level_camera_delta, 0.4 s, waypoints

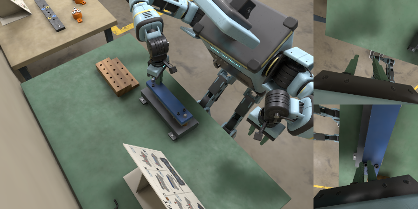R -15 898 748, 1 100 0, -51 0 -86, 10. L 346 855 435, 0 100 -1, -65 1 76, 42. Base. Camera 1028, -2 82 57, 100 3 0

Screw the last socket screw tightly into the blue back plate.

R498502500501525501490 L500500500 B501501500
